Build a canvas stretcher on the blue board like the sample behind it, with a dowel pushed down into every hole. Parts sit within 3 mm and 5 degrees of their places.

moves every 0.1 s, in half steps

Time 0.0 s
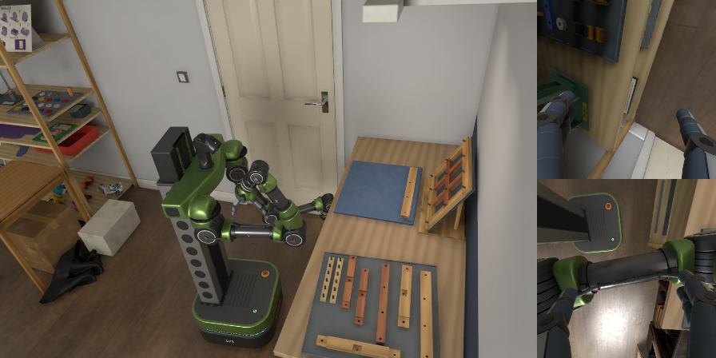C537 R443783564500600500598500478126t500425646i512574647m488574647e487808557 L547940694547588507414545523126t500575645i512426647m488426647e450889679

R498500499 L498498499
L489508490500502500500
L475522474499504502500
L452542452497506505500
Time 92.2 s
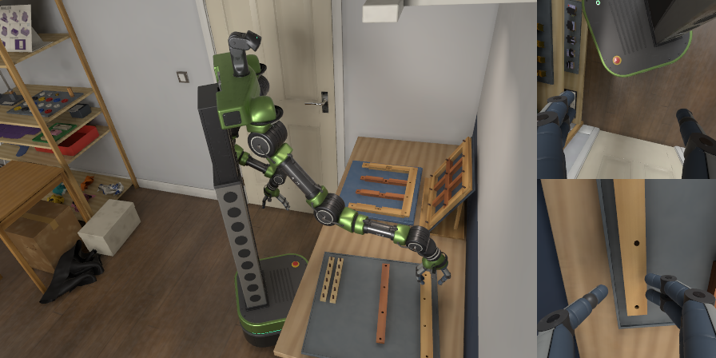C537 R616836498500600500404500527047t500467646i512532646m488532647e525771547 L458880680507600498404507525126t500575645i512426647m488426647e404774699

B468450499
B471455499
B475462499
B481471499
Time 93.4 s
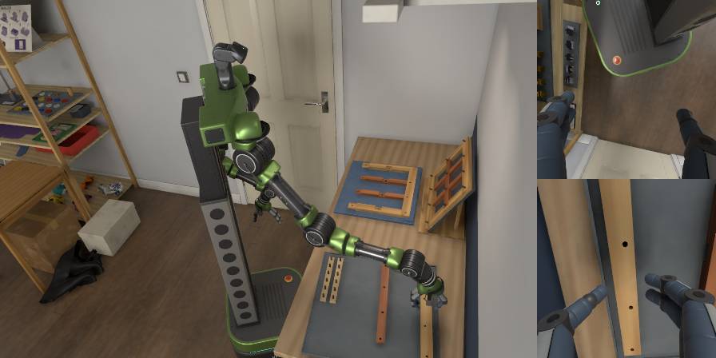C537 R605836474500600500404500528047t500467646i512532646m488532647e512771520 L447880656507600498404507526126t500575645i512426647m488426647e392774673

hold
hold
hold
hold
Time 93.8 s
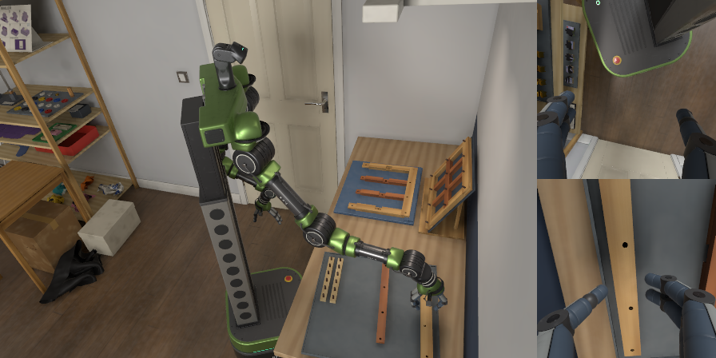C537 R605836474500600500404500528047t500467646i512532646m488532647e512771519 L448880656507600498404507526126t500575645i512426647m488426647e392774672

hold
hold
hold
hold
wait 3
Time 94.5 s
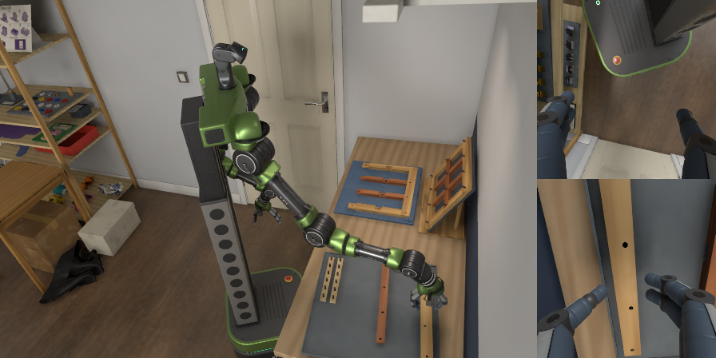C537 R605836474500600500404500528047t500467646i512532646m488532647e512771519 L447880656507600498404507526126t500575645i512426647m488426647e392774672

R502514505m500499500
R504532511
R505544512
R503546508
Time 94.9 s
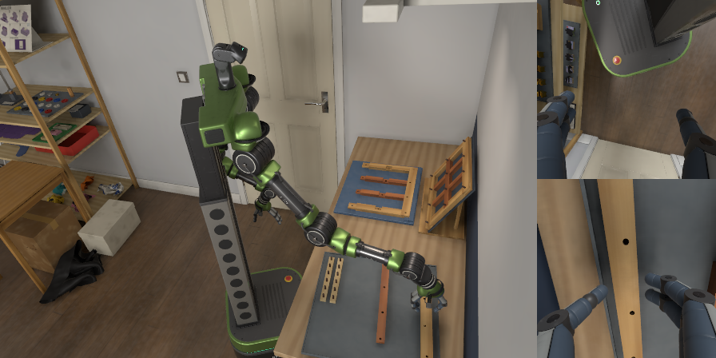C537 R606842475500600500404500528047t500467646i512532646m488531647e513770519 L447880656507600498404507526126t500575645i512426647m488426647e392774672

R500540504
R496534503
R497520501
hold
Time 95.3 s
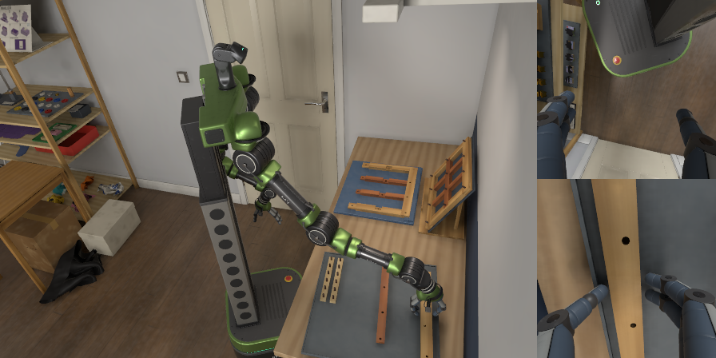C537 R606848475500600500404500528047t500467646i512532646m488531647e515769519 L447880656507600498404507526126t500575645i512426647m488426647e392774672

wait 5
R497498501
hold
hold
Rt500505500i500495500m500495500
hold
Rt500505500m500495500
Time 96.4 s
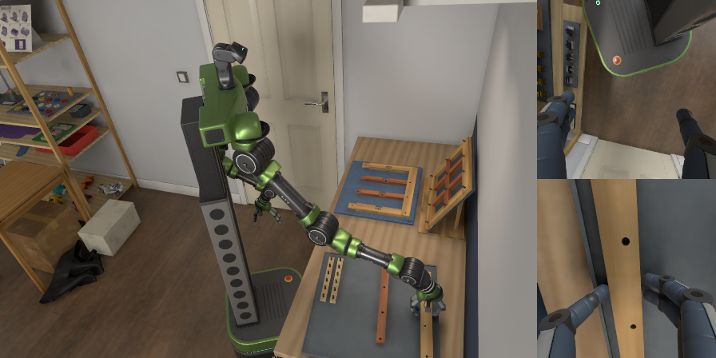C537 R606848475500600500404500528041t500470646i512528646m488528647e515769519 L447880656507600498404507526126t500575645i512426647m488426647e392774672

Rt500501500i500496500m500495500
Rt500499500i500496500m500495500
Ri500499501m500500499
Rt500508498i500497499m500496498
Rt500515496i500493498m500492498
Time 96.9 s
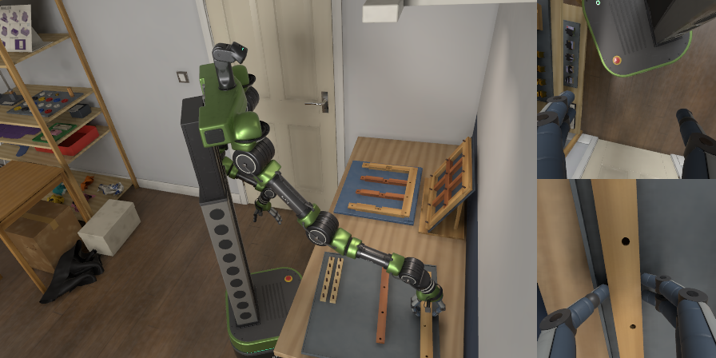C537 R606848475500600500404500528037t500471646i512526647m488525646e515769519 L447880656507600498404507526126t500575645i512426647m488426647e392774672

Rt500519494i500488496m500488497
Rt500517495m500487497
R497486501i500487496
R497466501
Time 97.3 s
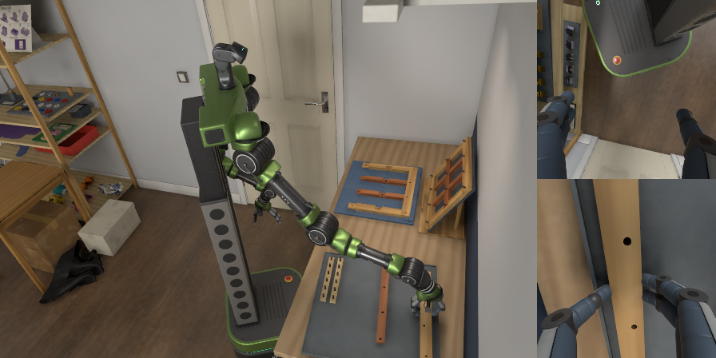C537 R606848475500600500404500528034t500474645i512526646m488525646e515769519 L447880656507600498404507526126t500575645i512426647m488426647e392774672

R496442509498496499500m500486496
R488424525498490499500
R471428559500474500500
R450450598500456500500
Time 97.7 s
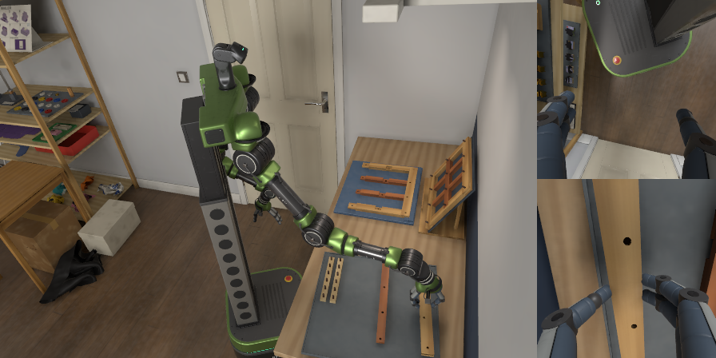C537 R604837479500600499402500522034t500474645i512526646m488525646e510774522 L447880656507600498404507526126t500575645i512426647m488426647e392774672

R435476628500440500500
R429492645500432500500
R429498650502430501500
R430500651502428501500
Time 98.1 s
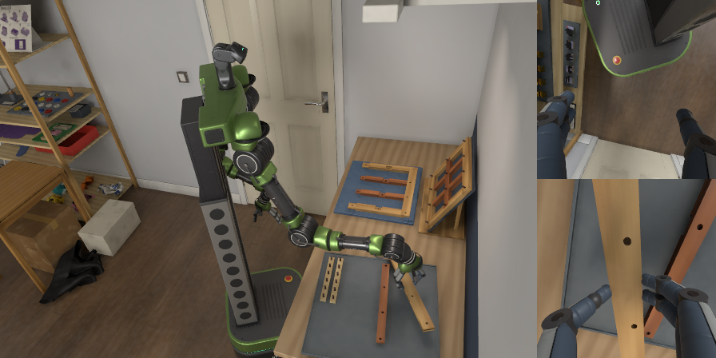C537 R593834502500600499401500485034t500474645i512526646m488525646e495784533 L447880656507600498404507526126t500575645i512426647m488426647e392774672

R433500650502426501500
R435500651502426501500
R437500652502426501500
R438500652502426501500
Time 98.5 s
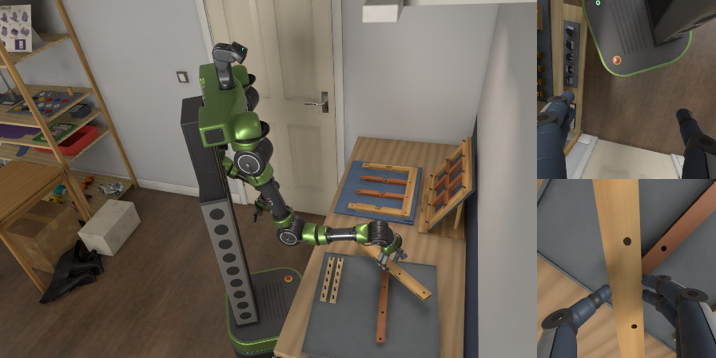C537 R581834528500600499417500444034t500474645i512526646m488525646e484789541 L447880656507600498404507526126t500575645i512426647m488426647e392774672

R443500652502424501500
R446500652502424501500
R448500651502424501500
R449500649502426501500
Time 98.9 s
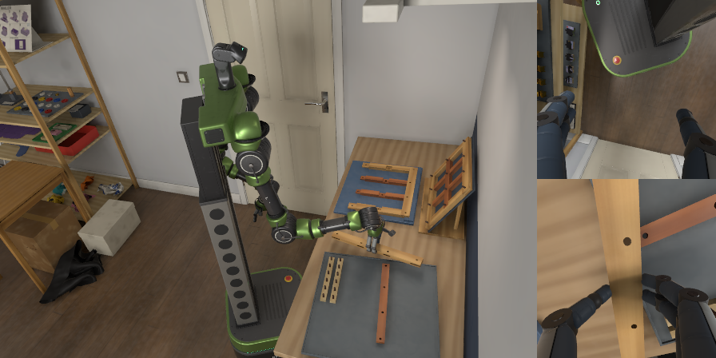C537 R572834554501600499450499413034t500474645i512526646m488525646e477791546 L447880656507600498404507526126t500575645i512426647m488426647e392774672

R454500649502426501500
R456500648501424503500
R460502645501424503500
R463500644502424501500
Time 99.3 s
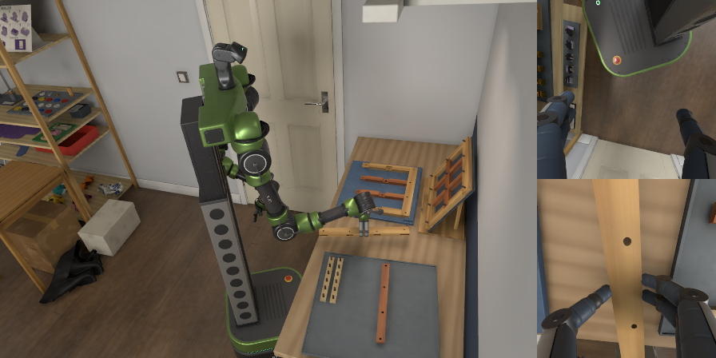C537 R564834580501600498493498400034t500474645i512525646m488525646e478790550 L447880656507600498404507526126t500575645i512426647m488426647e392774672

R465500643504426502500
R468500642504426502500
R473500641501424503500
R476500640502424501500
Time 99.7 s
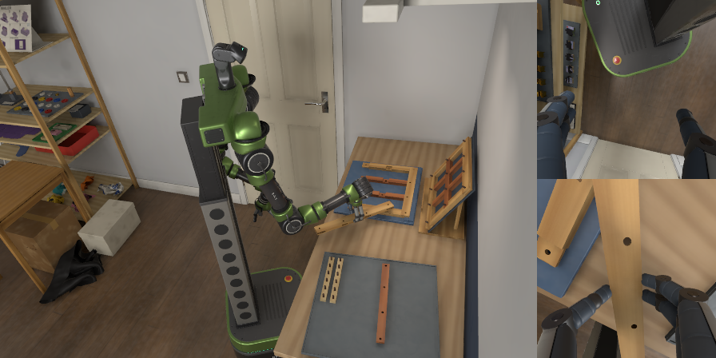C537 R559835605500600499537499407034t500474645i512525646m488525646e485788557 L447880656507600498404507526126t500575645i512426647m488426647e392774672

R480500637502424501500
R480500635502426501500
R482498632502428501500
R484496628502430501500
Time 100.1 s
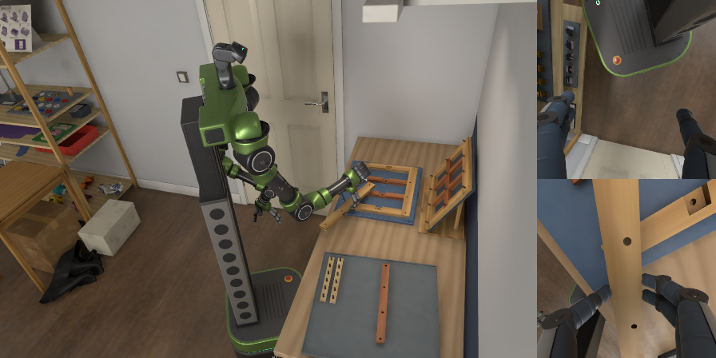C537 R555835629500600499574499433034t500474645i512526646m488525646e495782570 L447880656507600498404507526126t500575645i512426647m488426647e392774672

R487496612502438501500
R490496589502450501500
R492498556502466501500
hold
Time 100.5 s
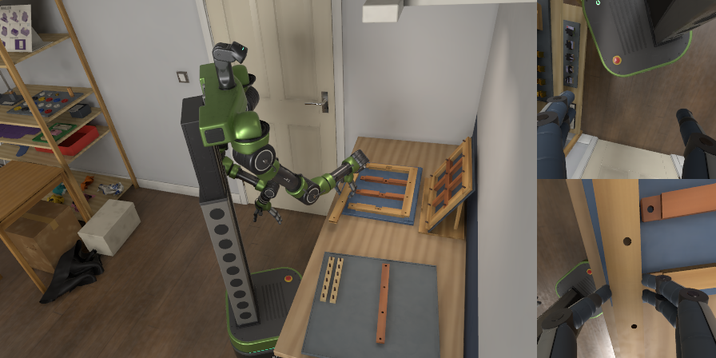C537 R554835646500600499592500460034t500474645i512525646m488525646e503773584 L447880656507600498404507526126t500575645i512426647m488426647e392774672

R496498507
R498496499
hold
hold
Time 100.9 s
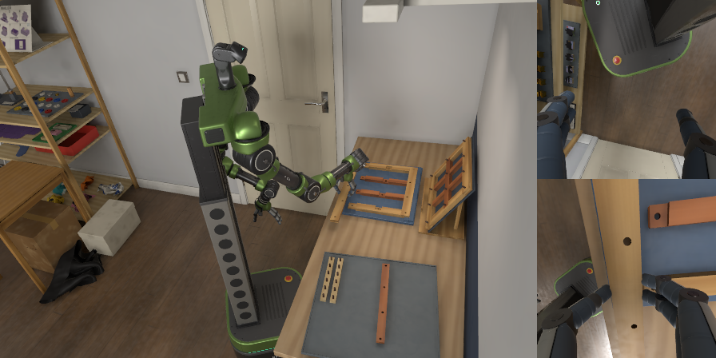C537 R553835647500600500593500463034t500474645i512526646m488525646e504773585 L447880656507600498404507526126t500575645i512426647m488426647e392774672

hold
R499498497
R500500496
hold
hold
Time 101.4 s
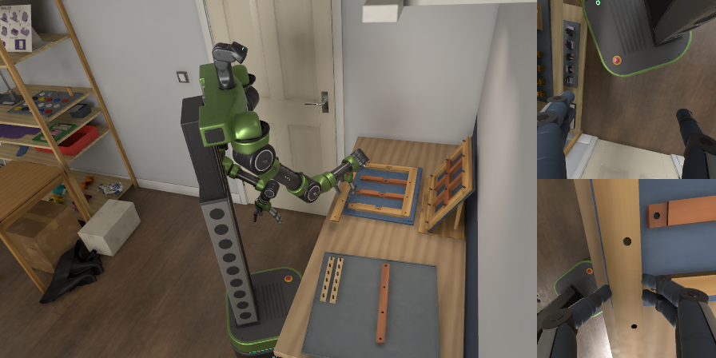C537 R554835647500600500593500463034t500474645i512526646m488525646e504773585 L447880656507600498404507526126t500575645i512426647m488426647e392774672

hold
B500501500
B504507500
B512520501
B520534501
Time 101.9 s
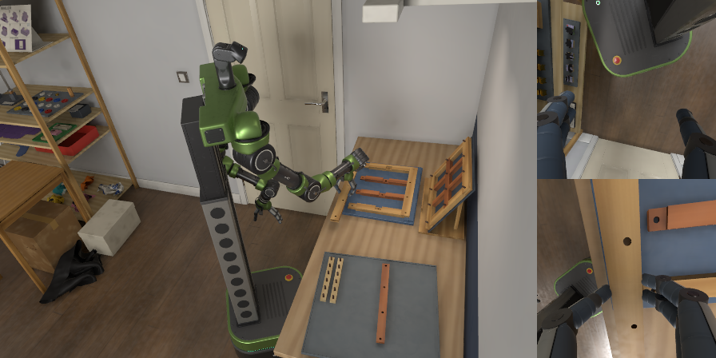C537 R555835649500600501593500463034t500474645i512526646m488525646e506773588 L448880659507600499404508526126t500575645i512426647m488426647e393774676

B525544501
B528548501
R502500505498500499500 B528548502
B525543501
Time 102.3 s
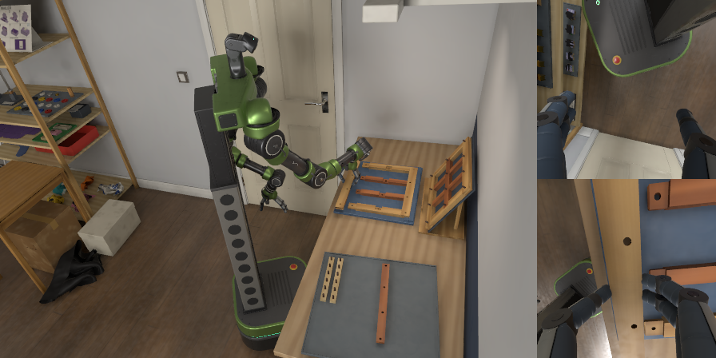C537 R564835673500600499593500463034t500474645i512526646m488525646e514773610 L457880682507600498403507525126t500575645i512426647m488426647e401774697

B519532501
B511518500
hold
hold
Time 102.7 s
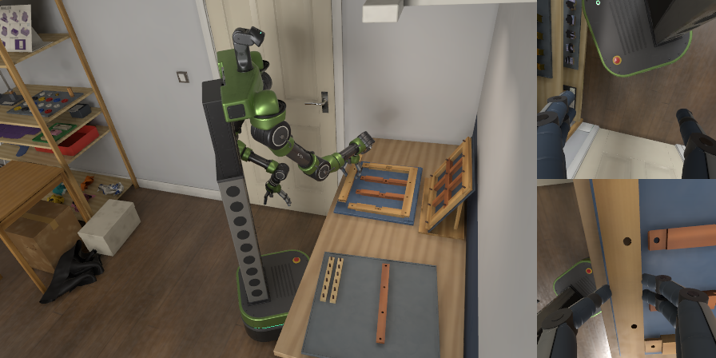C537 R568835683500600499593500463034t500474645i512526646m488525646e518773619 L461880692507600498403507525126t500575645i512426647m488426647e406774708

hold
hold
hold
hold
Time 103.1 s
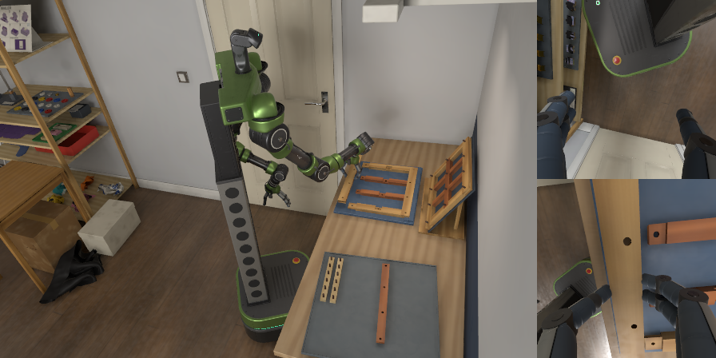C537 R567835681500600500593500463034t500474645i512525646m488525646e518773619 L461880690507600498403507525126t500575645i512426647m488426647e405774706

hold
hold
hold
Rt500515496
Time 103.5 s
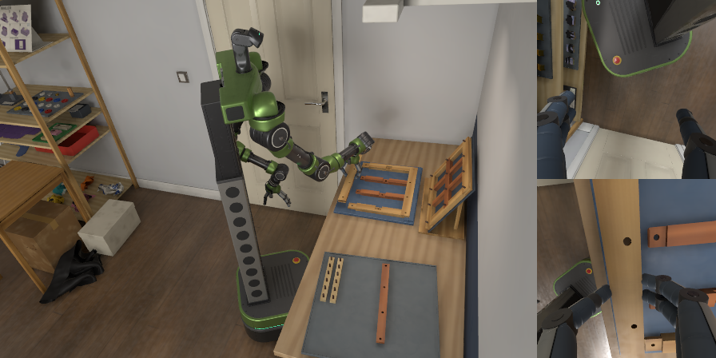C537 R567835682500600499593500463034t500474645i512525646m488525646e518773619 L461880691507600498403507525126t500575645i512426647m488426647e405774707

hold
hold
hold
hold
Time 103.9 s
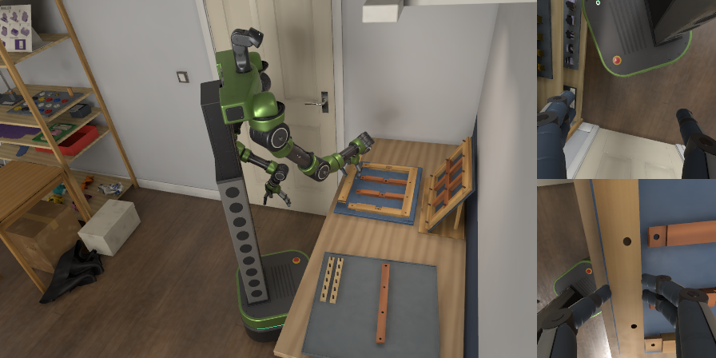C537 R567835682500600499593500463034t500474645i512525646m488525646e518773619 L461880691507600498403507525126t500575645i512426647m488426647e405774706

hold
hold
hold
R496514498498500499500
R496530500
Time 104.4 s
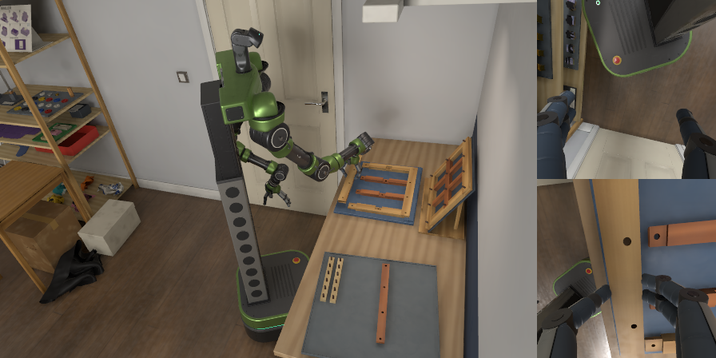C537 R567836682500600499593499463034t500474645i512525646m488525646e518773619 L461880691507600498403507525126t500575645i512426647m488426647e405774706

R496542500496498498500
R496544500
R496540500497500496500
R499534497
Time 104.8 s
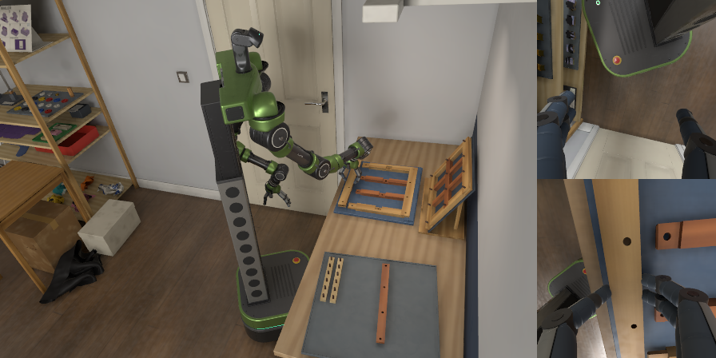C537 R567844682502600497593497464034t500474645i512525646m488525646e519772621 L461880691507600498403507525126t500575645i512426647m488426647e405774706

R509520495
R521508490
R531500486
R537498483
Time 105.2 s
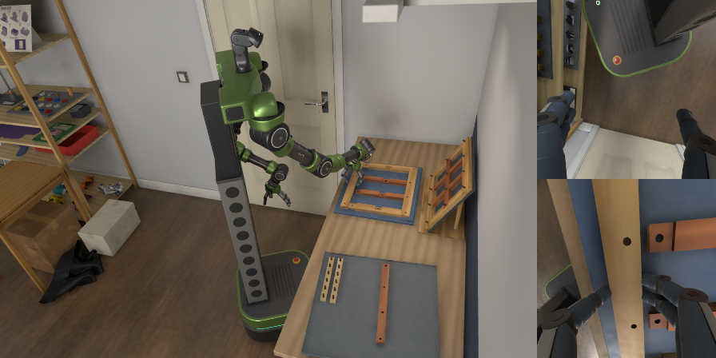C537 R571846681502600497593497464034t500473645i512525646m488525646e521770622 L461880691507600498403507525126t500575645i512426647m488426647e405774706

R540498482
R541498480
R533498483
R524498487
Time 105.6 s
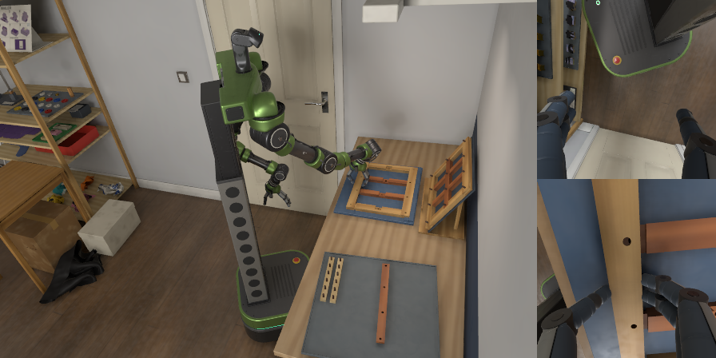C537 R577846678502600497593497464034t500473645i512525646m488525646e526765623 L461880691507600498403507525126t500575645i512426647m488426647e405774706

hold
R504498495
hold
hold
Rt500508498i500494498m500493498
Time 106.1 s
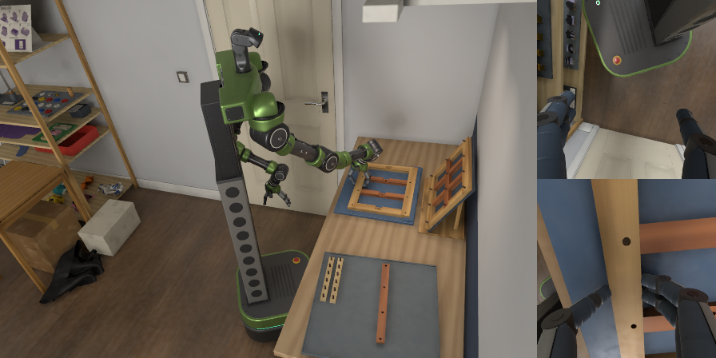C537 R578846677502600497593497464035t500473645i512525646m488525646e528764623 L461880691507600498403507525126t500575645i512426647m488426647e405774706

R501494498t500501500i500499500m500500501
R501478498500500500500t500499500i500502500m500502500
R502458496500498500500t500498500i500503500m500503500
R512440488501488498500t500497500i500504500m500504500
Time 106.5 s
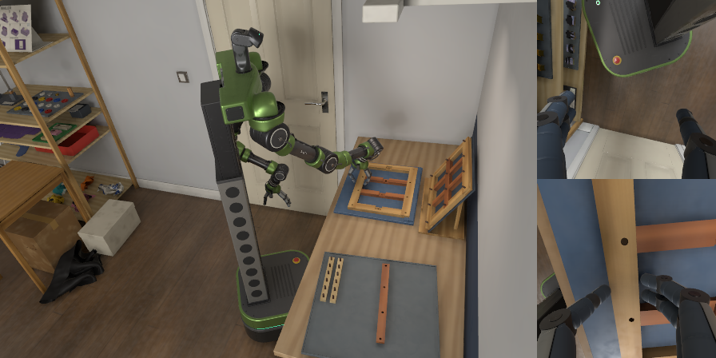C537 R579842677502600497593497464039t500471645i512527646m488527647e527765622 L461880691507600498403507525126t500575645i512426647m488426647e405774706

R524434478500474496500i500505500m500505500
R543450467498458486500t500497500m500504500
R553474459494446475500
R556494454496440462500
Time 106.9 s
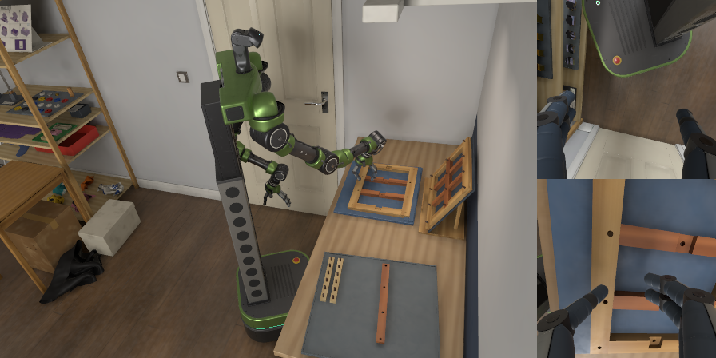C537 R587834672513599498599487489047t500467645i512531646m488531647e528765621 L461880691507600498403507525126t500575645i512426647m488426647e405774706

R555500451498440459500m500501500
R555500447502436465500
R558500441503432477500
R560500436503428490500i500501500
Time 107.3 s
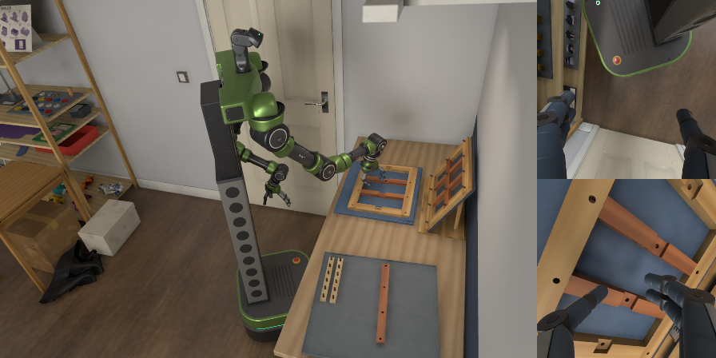C537 R598834663531595508591469527047t500467645i512531646m488532647e524770616 L461880691507600498403507525126t500575645i512426647m488426647e405774706

R558502433500428500500
R554500435494428513500
R547498436487430518500
R541496435484430519500
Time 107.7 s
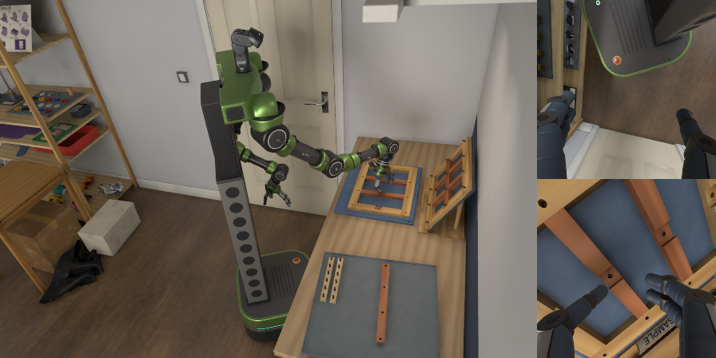C537 R607835652519597515573476564048t500467645i512532646m488532647e533765614 L461880691507600498403507525126t500575645i512426647m488426647e405774706

R536498431487428514500
R532498426489426508500
R527500422491426505500
R521500421488426505500
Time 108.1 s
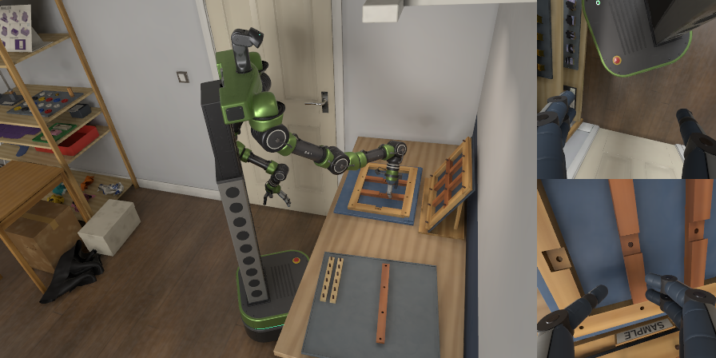C537 R613835639507599514539485591048t500467645i512532646m488532647e539760612 L461880691507600498403507525126t500575645i512426647m488426647e405774706

R516500421484428505500
R512500421480428504500
R507500421479428501500
R500500418485426499500
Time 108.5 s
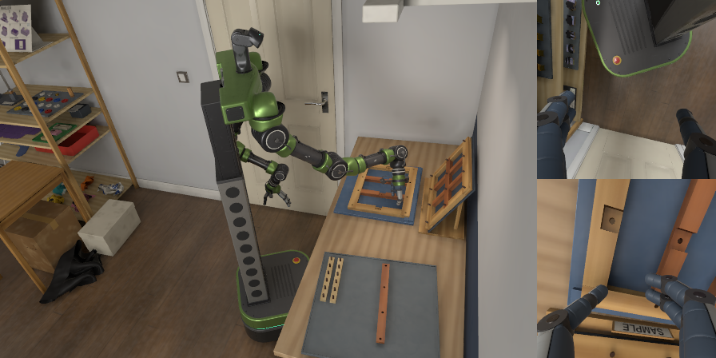C537 R615835625501600504497496600048t500467645i512532646m488532647e536764608 L461880691507600498403507525126t500575645i512426647m488426647e405774706

R496498413490426497500
R489500408496426498500
R486500406498426499500
R480500405498424499500
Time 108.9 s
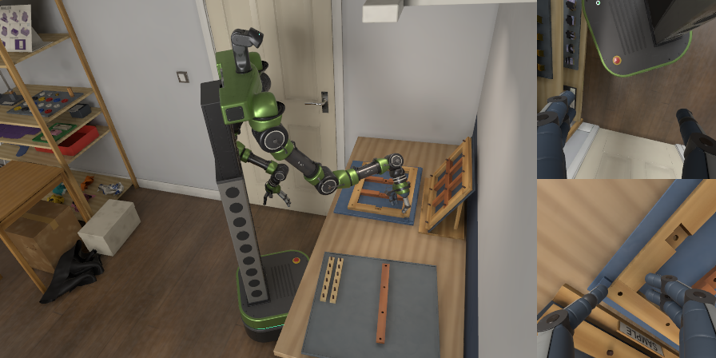C537 R614835610500600502454498589048t500467645i512532646m488532647e525776599 L461880691507600498403507525126t500575645i512426647m488426647e405774706

R476500404498424499500
R471500401498424499500
R464500400499426497500
R462500401501428498500
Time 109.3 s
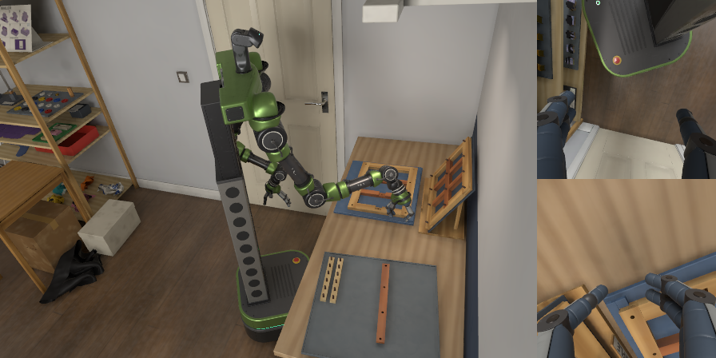C537 R609836593500600501420499560048t500467645i512532646m488532647e511784589 L461880691507600498403507525126t500575645i512426647m488426647e405774706

R460500405501432498500
R466500419498442499500
R474500440498456499500
R485500466498474499500
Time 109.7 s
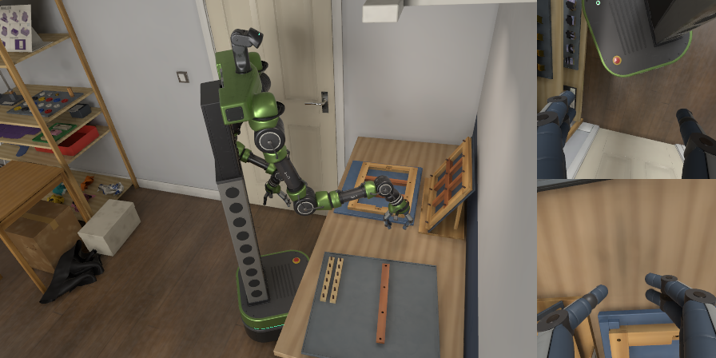C537 R604836579500600500405500530048t500467645i512532646m488532647e501788583 L461880690507600498403507525126t500575645i512426647m488426647e405774706

hold
hold
R498498499
hold
hold
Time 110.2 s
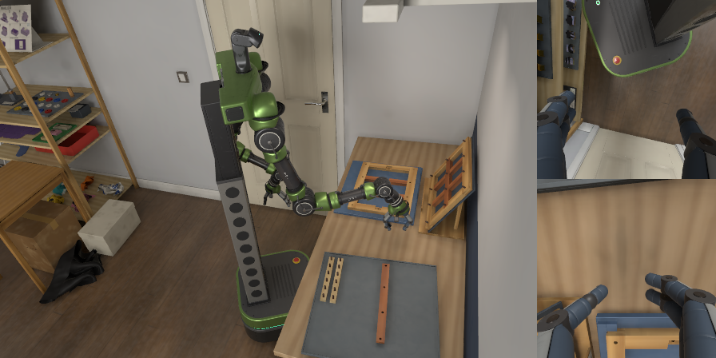C537 R603836578500600500404500528048t500467645i512532646m488532647e500789582 L461880691507600498403507525126t500575645i512426647m488426647e405774706

B497495500
B493487500
B487477500
B482468500
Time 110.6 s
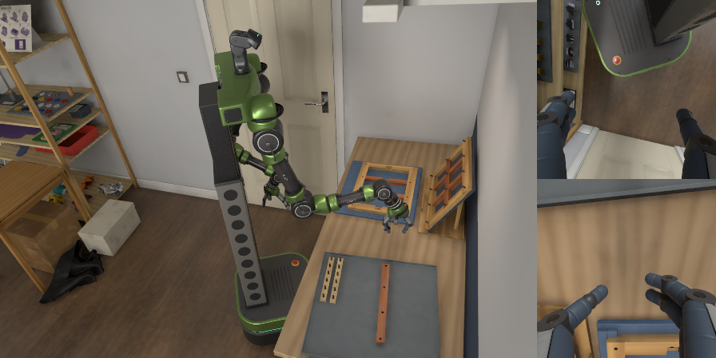C537 R601836572500600499404500528048t500467645i512532646m488532647e498789577 L459880684507600498403507525126t500575645i512426647m488426647e403774701

B477460499
B474453499
B471448499
B469444500
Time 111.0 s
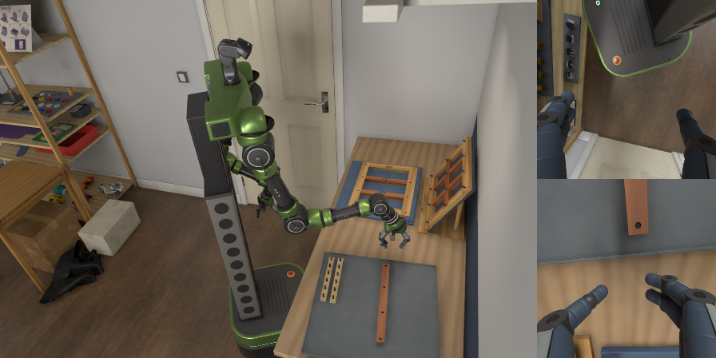C537 R592836549500600500404500528048t500467645i512532646m488532647e490789556 L450880662507600498404507525126t500575645i512426647m488426647e396774681

B467441500
B467440499
B467441499
B468443499
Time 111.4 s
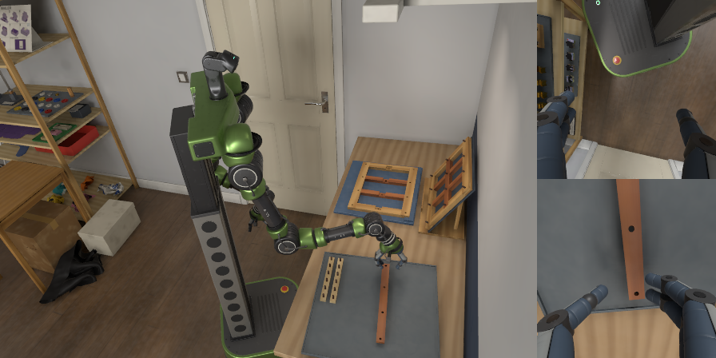C537 R581836521500600500404500528048t500467645i512532646m488532647e480789529 L440880634507600498404507526126t500575645i512426647m488426647e386774654

B470446499
B473451499
B476458500
B481466500
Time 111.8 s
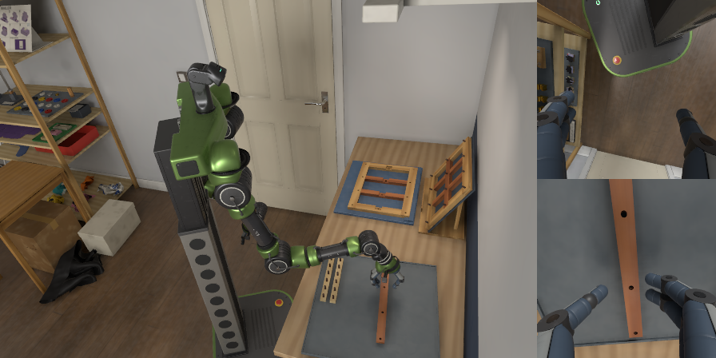C537 R573836499500600500404500528048t500467645i512532646m488532647e471789507 L431880613507600499404507526126t500575645i512426647m488426647e377774631

B486475500
B491483500
hold
hold
